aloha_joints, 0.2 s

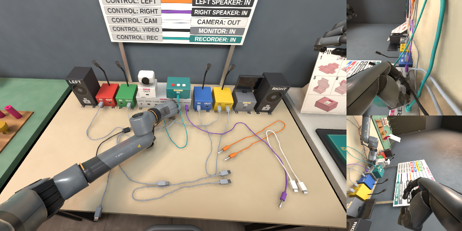R joints 9 58 35 98 -83 78 100, 527 -408 394, 72 -5 -69, 31 91 26, 8, tips 17 29 107, 25 64 108, 6 44 75, -13 41 66. L joints 24 30 -51 86 -19 -10 6, 649 10 39, 82 -4 -57, -16 94 -30, 7, tips 13 -27 123, 24 -57 125, 6 -44 68, -13 -40 61. Torso joints 631. Base. Head 0 50. Camera 127 0 601, 64 0 -77, 0 -100 0
[0.424, 0.521, -0.894, 1.502, -0.324, -0.175, 0.100, 0.07, 0.013, -0.027, 0.123, 0.024, -0.057, 0.125, 0.006, -0.044, 0.068, -0.013, -0.040, 0.061, 0.165, 1.017, 0.613, 1.708, -1.457, 1.360, 1.752, 0.08, 0.017, 0.029, 0.107, 0.025, 0.064, 0.108, 0.006, 0.044, 0.075, -0.013, 0.041, 0.066, 0.631, 0.000, 0.000, 0.000, -0.001, 0.874]

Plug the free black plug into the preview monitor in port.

[0.427, 0.520, -0.896, 1.499, -0.324, -0.175, 0.100, 0.00, 0.020, -0.059, 0.111, 0.021, -0.026, 0.108, 0.006, -0.044, 0.065, -0.013, -0.041, 0.058, 0.166, 1.017, 0.612, 1.707, -1.457, 1.360, 1.751, 0.09, 0.017, 0.029, 0.107, 0.025, 0.064, 0.109, 0.006, 0.044, 0.074, -0.013, 0.041, 0.066, 0.631, 0.000, 0.000, 0.000, -0.001, 0.874]
